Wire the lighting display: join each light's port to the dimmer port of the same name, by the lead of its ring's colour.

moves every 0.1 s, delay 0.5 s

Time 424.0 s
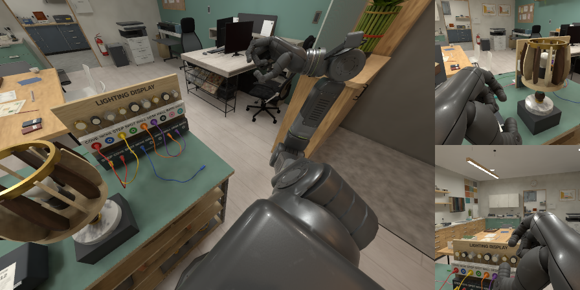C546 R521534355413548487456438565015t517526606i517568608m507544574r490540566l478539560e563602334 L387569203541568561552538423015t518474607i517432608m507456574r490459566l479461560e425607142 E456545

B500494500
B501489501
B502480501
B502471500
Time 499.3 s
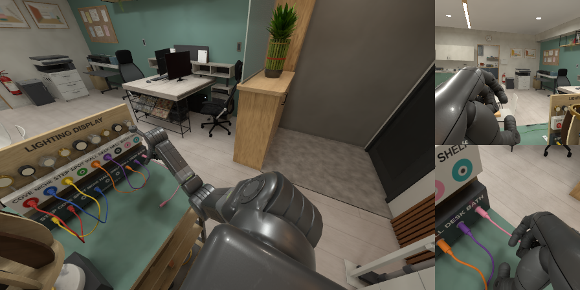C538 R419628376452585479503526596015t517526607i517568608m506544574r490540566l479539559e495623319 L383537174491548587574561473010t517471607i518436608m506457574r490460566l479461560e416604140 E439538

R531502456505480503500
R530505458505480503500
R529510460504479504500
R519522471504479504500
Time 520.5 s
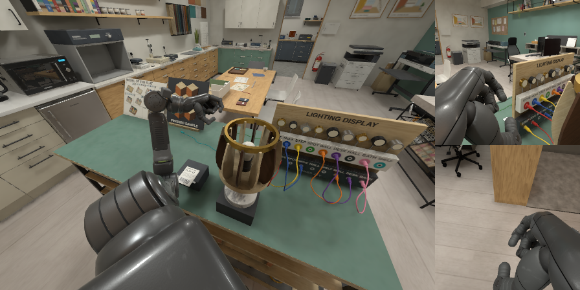C541 R673622237514585551583517447015t517526606i517568608m506543574r490540566l478539560e587621195 L502573372573564477441543432014t517474607i517432608m506457574r490460566l479461560e451618326 E552540

L511549520497497509500
L510548520497497509500
L510548520497497510500
L510549521497497510500
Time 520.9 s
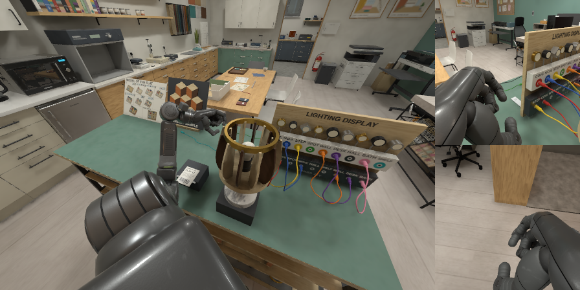C541 R673622237514585551583517447015t517526606i517568608m506543574r490540566l478539560e586621195 L505593380565572476439531427014t517474607i517432608m506457574r490460566l479461560e451621322 E552540

L511548520497497510500
L511549520497497510500
L512549518497498510500
L512547516497498509500e514498507
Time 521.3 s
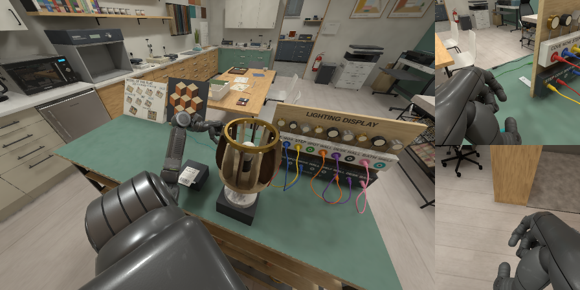C541 R673622237514585551583517447015t517526606i517568608m506543574r490540566l478539560e586621195 L509613388556578474438520424014t517474607i517432608m506457574r490460566l479461560e452622320 E552540

L510539512497498508500e514499506
L507528507498498505500
L504514503500499503500
hold
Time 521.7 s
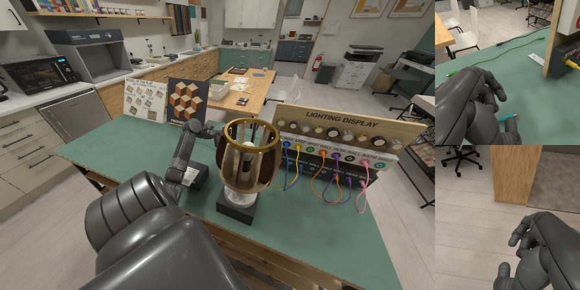C541 R673622237514585551583517447015t517526606i517568608m506543574r490540566l478539560e586621195 L513633396546584472439508421014t517474607i517432608m506457574r490460566l479461560e454621322 E552540

L500499499
L499498499500500500500
hold
hold
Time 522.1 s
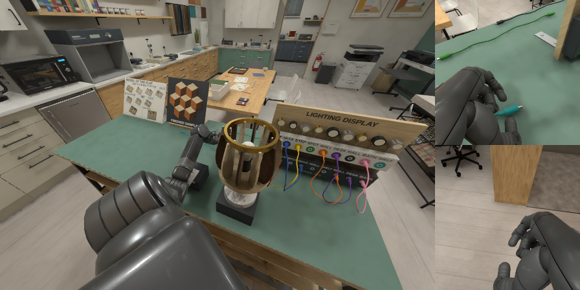C541 R673622237514585551583517447015t517526606i517568608m506543574r490540566l478539560e586621194 L516645400540586470440500420014t517474607i517432608m506457574r490460566l479461560e458621324 E552540

L503504501
L505511504
L507517505500499500500
L506519505
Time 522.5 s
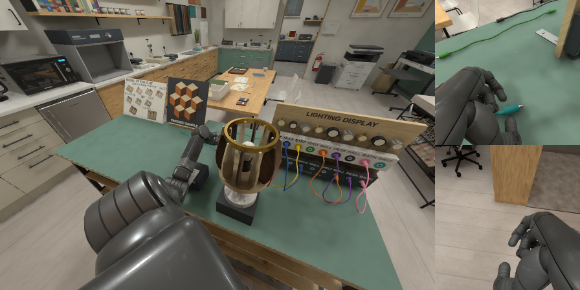C541 R673622237514585551583517447015t517526606i517568608m506543574r490540566l478539560e586621195 L516645400540587470440500420014t517474607i517432608m506457574r490460566l479461560e458621324 E552540

L504516503
L501512500500500500500
L500506499
hold
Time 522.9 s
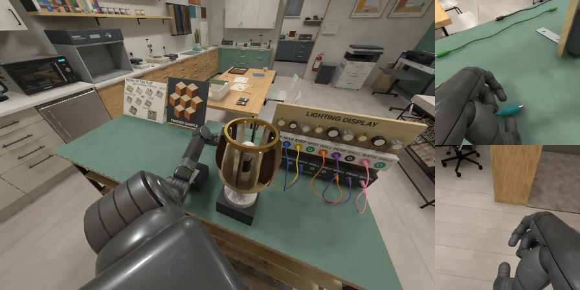C541 R673622237514585551583517447015t517526606i517568608m506543574r490540566l478539560e586621195 L518649402540587470440500420015t517474607i517432608m506457574r490460566l479461560e460621325 E552540

Lt500501500
hold
hold
Lt500495500i500505500
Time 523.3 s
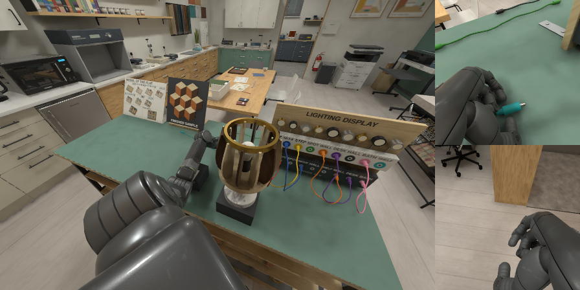C541 R673622237514585551583517447015t517526606i517568608m506543574r490540566l478539560e586621195 L519655403540586470440500420014t517474607i517432608m506457574r490460566l479461560e462621325 E552540

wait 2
Li501505500
Li501505500
Lt500499500
Lt499497500i500505500
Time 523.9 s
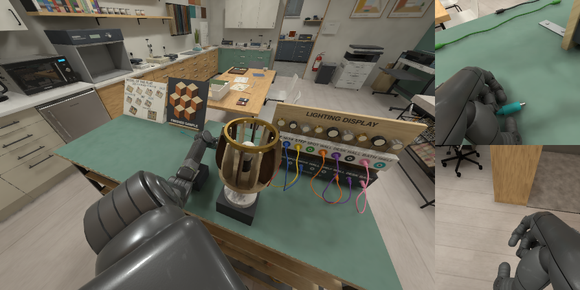C541 R673622237514585551583517447015t517526606i517568608m506543574r490540566l478539560e586621195 L519655403540587470440500420010t518471606i517435608m506457574r490460566l479461560e462621325 E552540

Li500505500
Lt499496500
Lt500496498i501504498
Lt502486493i503513492m500500497r500499498l500500498
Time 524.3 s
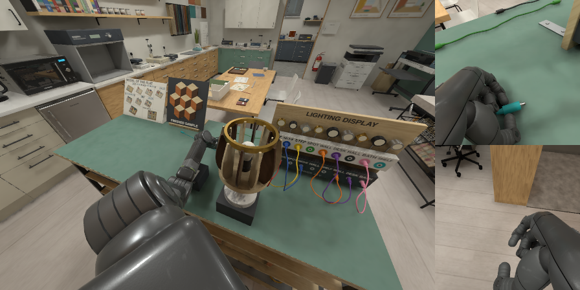C541 R673622237514585551583517447015t517526606i517568608m506543574r490540566l478539560e586621195 L519655403540587470440500420005t518469606i519440608m506457574r490460566l479461560e462621325 E552540

Lt503478486i505520485r500500497l500500497
Lt503475484i505523483m500500497l501500497
Lm500500497r500500497l501500497
Lm500500497r500500497
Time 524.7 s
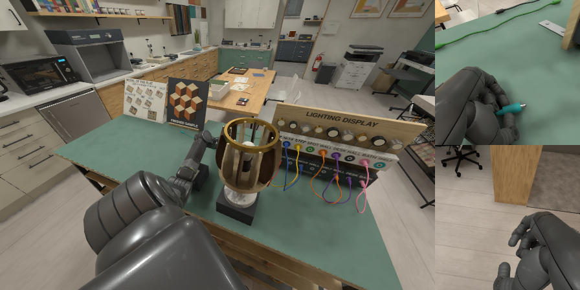C541 R673622237514585551583517447015t517526606i517568608m506543574r490540566l478539560e586621195 L519655403540587470440500420002t518467607i518443608m506457574r490460566l479461560e462621325 E552540

Lt503476483m500500497l500500498
Li505523482m500500497r500500497l500500498
hold
Lm500500497r500499497l500499498
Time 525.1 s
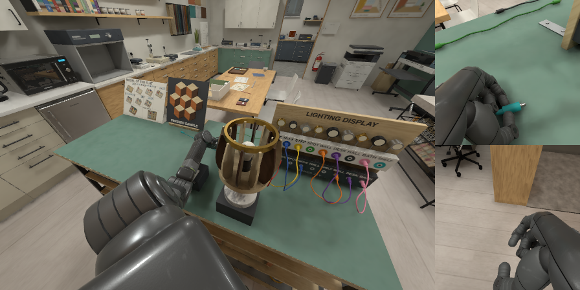C541 R673622237514585551583517447015t517526606i517568608m506543574r490540566l478539560e586621195 L519655403540587470440500420000t518465606i519443608m506457571r490460563l479461557e462621325 E552540

L500499499
L500495499500500499500m500500497l500499498
L500490498m500499498r499499499
L499482498501500498500t503480487i505521485m500499498r499499498l500499499
L498476497502500497500t502484490i504517488m500499498l500499498
L496470496502500496500t501488493i503513492m500499498r500499498
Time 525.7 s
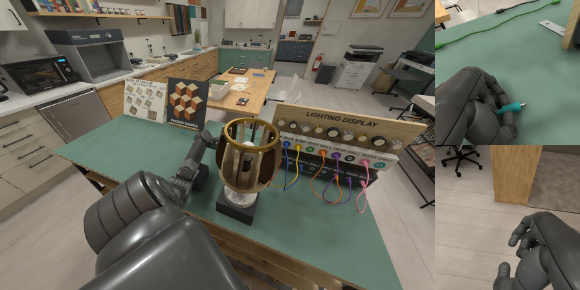C541 R673622237514585551583517447015t517526606i517568608m506543574r490540566l478539560e586621195 L519655403540587470440500420000t518465606i519443608m506457566r491460558l479460553e462621325 E552540

L496465495502500495500t501489494i503512493r500499499l500499499
L495458494502500494500r500498499
L495454492502501494500
L493447491503501493500
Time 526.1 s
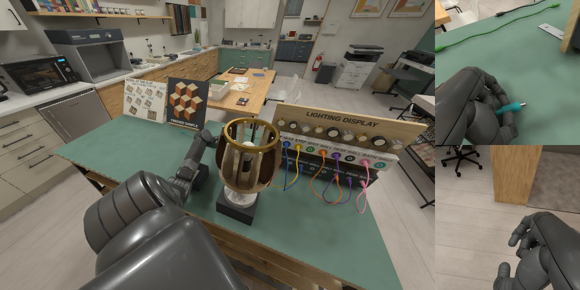C541 R673622237514585551583517447015t517526606i517568608m506543574r490540566l478539560e586621194 L518651402542586471440502420000t518464606i518443608m506456563r490459557l478459551e460621324 E552540

L493443490503501493500
L492440489503501492500t501487493i503513492m500500501r500500501e497495505
L491440488503501492500t501485491i503515490l500500501e499494507
L490440488503501492500t502482489i504517488
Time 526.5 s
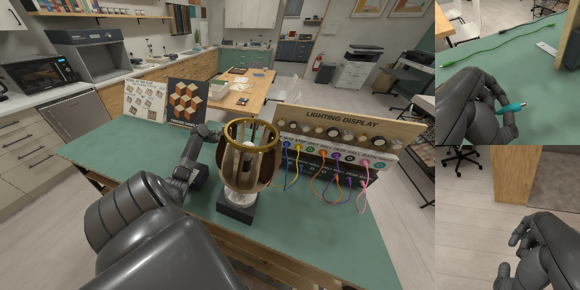C541 R673622237514585551583517447015t517526606i517568608m506543574r490540566l478539560e586621195 L517636401548584473441508420001t518465606i518444608m506455561r490457555l478458550e457621324 E552540

L490441487503501492500t502480487i504519486
L489440486504502492500t502481488
L489441485504502492500t501485491i503516490m500500499r500499499l500499499
L489441485503502492500t501489494i502512493
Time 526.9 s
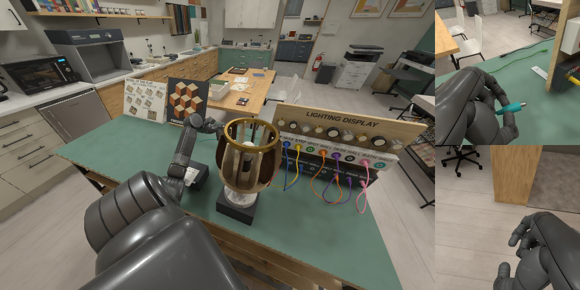C541 R673622237514585551583517447015t517526606i517568608m506543574r490540566l478539560e586621195 L514614397555580476441517421001t518465606i518444608m506455562r490457555l478458550e456619326 E552540

L488441485503502492500r500500499l501500500
L487443483503502492500
L486443481504502492500m500500501e501483516
L484446479503502492500
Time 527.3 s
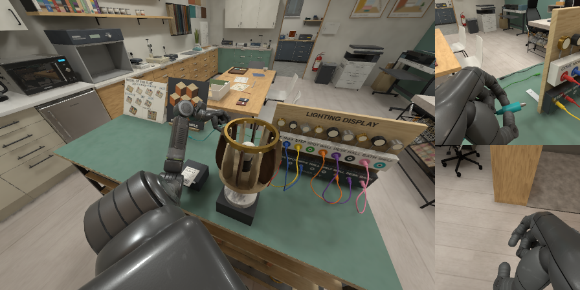C541 R673622237514585551583517447015t517526606i517568608m506543574r490540566l478539560e586621195 L511591392563575479442527423001t518465606i519444608m506455562r490457556l478458551e454615330 E552540

L482447477504502492500e490481513
L480450474504502492500e481481509
L478453471504502492500
L476457469503502492500t502487493i500513492
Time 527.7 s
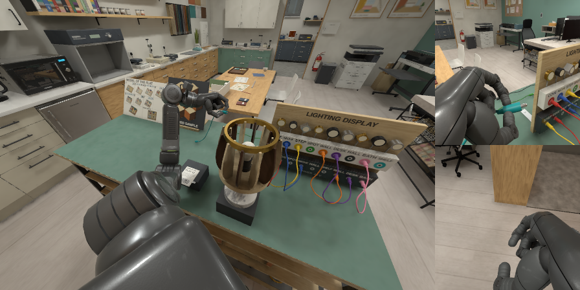C541 R673622237514585551583517447015t517526606i517568608m506543574r490540566l478539560e586621195 L506569386570568481444537426001t518465606i521444608m506455561r490457555l478458551e454609336 E552540

L474460467503503493500e482485504
L475464466503503493500e480485502
L476469468503503494500t502486492i502514491
L478475471503502494500t503483490i503516489
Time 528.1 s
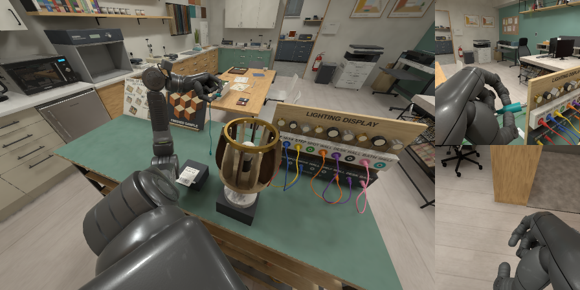C541 R673622237514585551583517447015t517526606i517568608m506543574r490540566l478539560e586620195 L499549378577562483447546429001t518465606i521444608m506455562r490457555l478458551e449602340 E552540

L480479474503502495500t502486492i502514491
L484484477502502496500t502487493i503512492e491493501
L486487481501502497500t501488494i502511493e486494498
L489490485501501498500e488496497
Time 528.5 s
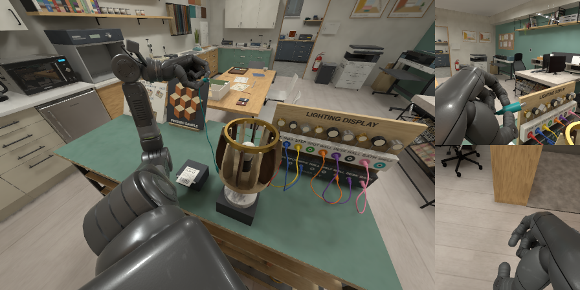C541 R673622237514585551583517447015t517526606i517568608m506543574r490540566l478539560e586621195 L489534365582555483450555433001t518465606i519444608m506455562r490457555l478458551e443596342 E552540

L492492489
L497495493501501499500
L500498497
hold
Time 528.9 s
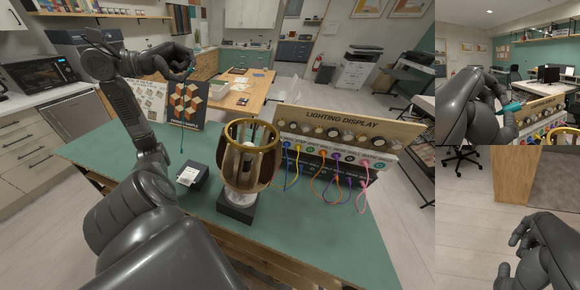C541 R673622237514585551583517447015t517526606i517568608m506543574r490540566l478539560e587621195 L481526356585550483452560436001t518465606i519444608m506455562r490457555l478458551e440593342 E552540

hold
hold
Lt503488493i498512493
B499498500
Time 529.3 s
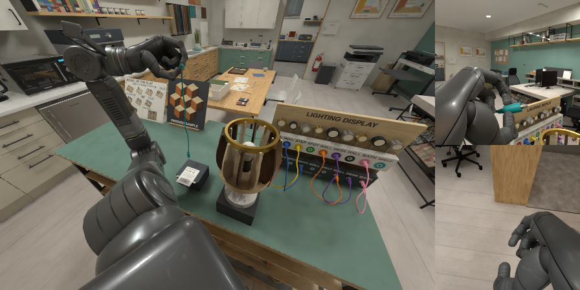C541 R673622237514585551583517447015t517526606i517568608m506543574r490540566l478539560e587621195 L479524352586548482453562437001t517465606i523444608m506455562r490457555l478458551e439593342 E552540

B493490500
B484478499
B475467498
B469459498
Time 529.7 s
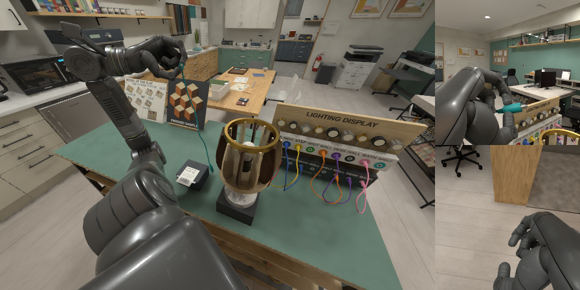C541 R673622237514585551583517447015t517526606i517568608m506543574r490540566l478539560e587621195 L478524352586548482452562437001t517465606i523444608m506455562r490457555l478458551e439593342 E552540

B465453498
Lt503488493i500511493 B465453498
B468458498
B474466498
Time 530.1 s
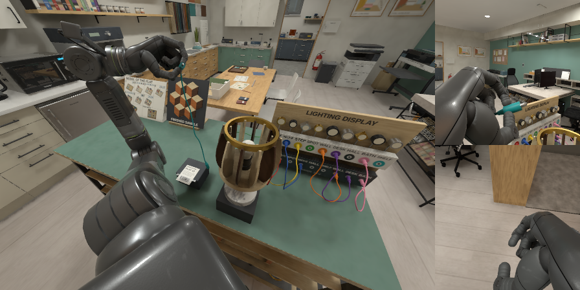C541 R673622236514585550583517447015t517526606i517568608m506543574r490540566l478539560e587620188 L479524351586548482452561437001t518465606i521444608m506455562r490457555l478458551e439592337 E552540

Li498512492 B484477499
B493489500
B500495501
Lt503488494i501511493 B505492503
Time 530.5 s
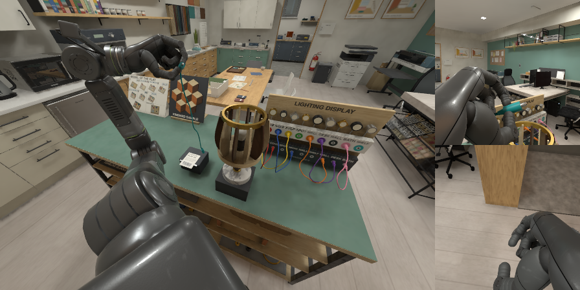C541 R673622237514585551583518447015t517526606i517568608m506543574r490540566l478539560e587621193 L479523352586548482452562438001t519466606i522444608m506455562r490457555l478458551e439593341 E552540

B508483505
B511475508
B514466510
B517459512
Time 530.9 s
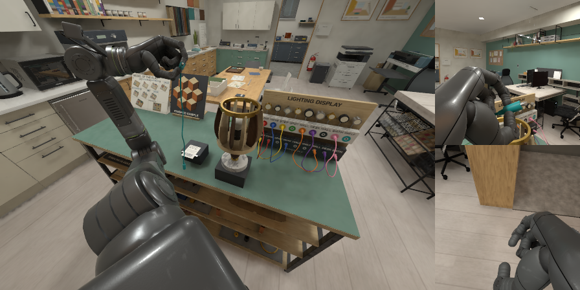C540 R673622238514585551583518447015t517526606i517568608m506543574r490540566l478539560e587621197 L479523353586548483452562438001t520465606i520444608m506455562r490457555l478458551e439593344 E552540

B520454514
Lt499488495i502511494 B522450515
B525445517
B527440519
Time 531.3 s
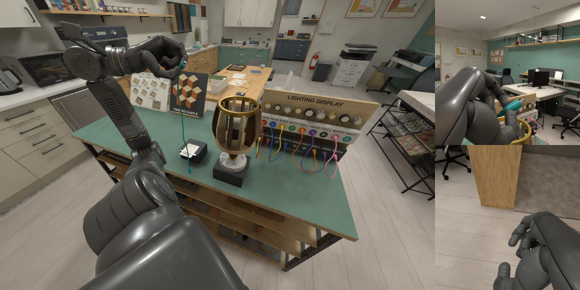C541 R674622236515585550583517447015t517526606i517568608m506543574r490540566l478539560e590621192 L479524351586548482453562437001t521465606i519444608m506455562r490457555l478458551e441592340 E552540

B528437520
B528435520
B529434520
B530433521
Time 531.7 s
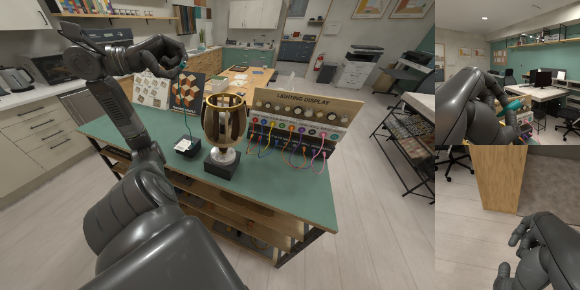C541 R673622237515585551583517447015t517526606i517568608m506543574r490540566l478539560e590621193 L479524352586548482452562437001t521465606i519444608m506455562r490457555l478458551e441592340 E552540

B530435520
B529436520
B528437519
B526442518
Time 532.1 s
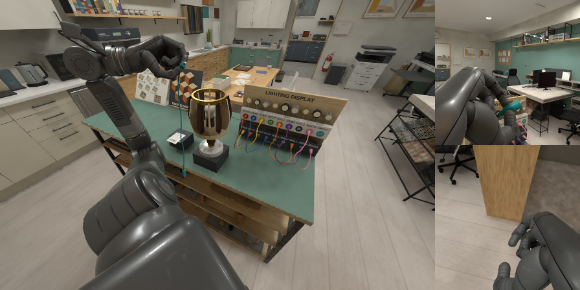C541 R673622237514585551583517447015t517526606i517568608m506543574r490540566l478539560e591621193 L479524352586548482452562437001t520465606i518444608m506455562r490457555l478458551e441592340 E552540

B525445517
B522450516
B519455514
B517462512
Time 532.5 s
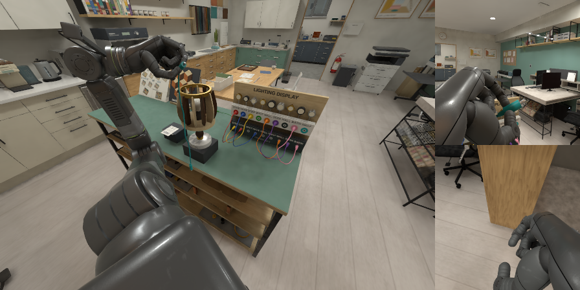C541 R673622237514585551583517447015t517526606i517568608m506543574r490540566l478539560e590621194 L478524352586548482452562437001t520465606i518444608m506455562r490457555l478458551e441593340 E552540

Lt500489494i503512492 B514469509
B510476507
B507483505
B504491503
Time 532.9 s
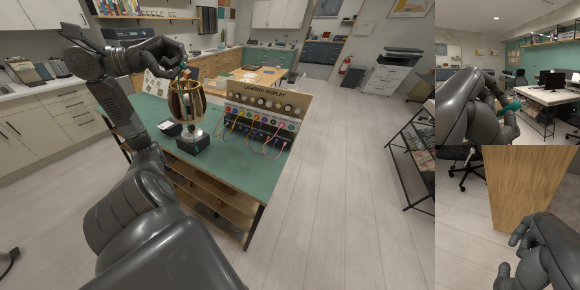C541 R673623237514585551583518447015t517526606i517568608m506543574r490540566l478539560e588621194 L478524352586548482452562437001t520465606i518444608m506455562r490457555l478458551e439593341 E552540

B505496504
B513499512
B527499524
B541498536
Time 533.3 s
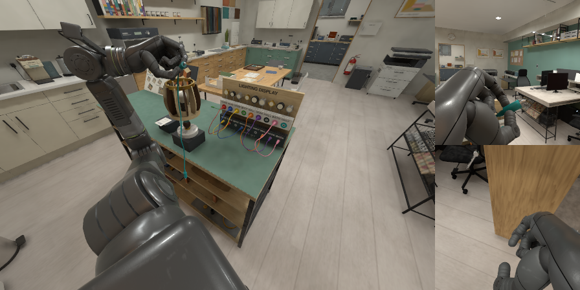C541 R672623237514585551583518447015t517526606i517568608m506543574r490540566l478539560e586621195 L478524352586548482452562437001t520465606i518444608m506455562r490457555l478458551e438593342 E552540

B551496544
B555496548
B556496548
B552497546
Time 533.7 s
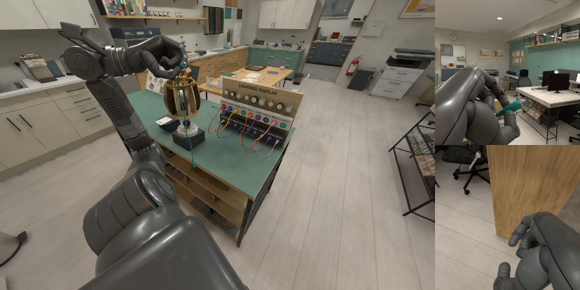C541 R673621238515585551583517447015t517526606i517568608m506543574r490540566l478539560e590621198 L479523352586548482453562438001t520465606i518444608m506455562r490457555l478458551e441593344 E552540

B544498540
B532499529
B519499517
hold
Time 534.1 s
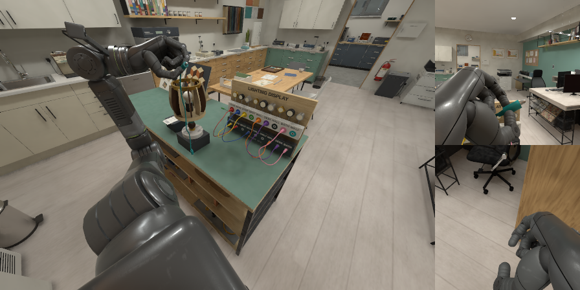C541 R673623238514585551583518447015t517526606i517568608m506544574r490540566l478539560e589620198 L479524353586549482452561437001t520465606i518444608m506455562r490457555l478458551e438593343 E552540

Lt499489495
hold
hold
hold
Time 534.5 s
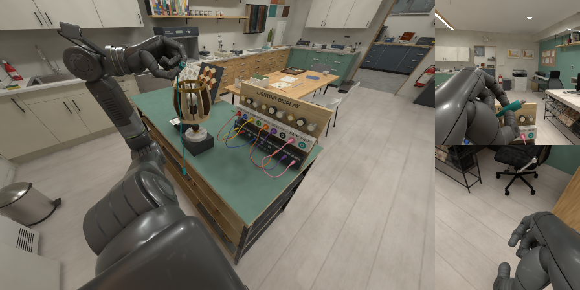C541 R672623237514585550583518447015t517526606i517568608m506543574r490540566l478539560e585621194 L478524352586548482452561437001t520465606i519444608m506455562r490457555l478458551e437592341 E552540

hold
hold
hold
hold
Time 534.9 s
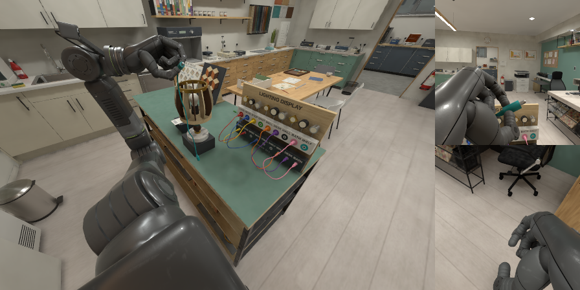C541 R673622237515585551583517447015t517526606i517568608m506543574r490540566l478539560e587621195 L478523352586548482453562438001t518465606i519444608m506455562r490457555l478458551e439592343 E552540

hold
hold
hold
hold
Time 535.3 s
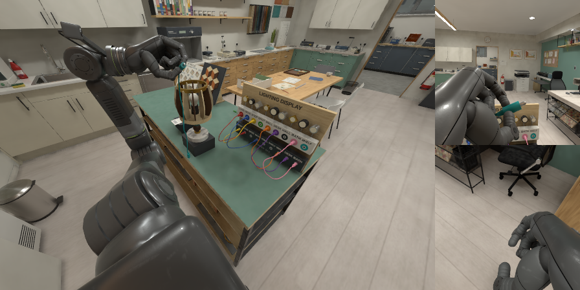C541 R673622237514585551583517447015t517526606i517568608m506544574r490540566l478539560e586621194 L478524352586548482452562437001t518465606i519444608m506455562r490457555l478458551e438593342 E552540

hold
hold
hold
hold
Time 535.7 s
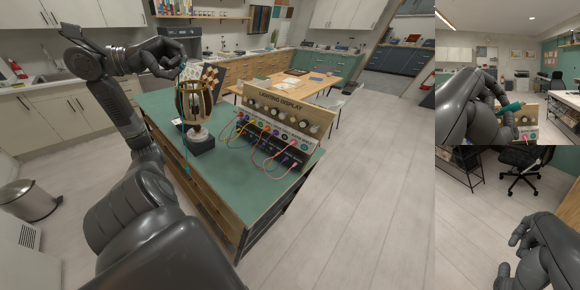C541 R673622237514585551583517447015t517526606i517568608m506543574r490540566l478539560e587621195 L478524352586548482452562437001t518465606i519444608m506455562r490457555l478458551e439593342 E552540

hold
hold
hold
hold
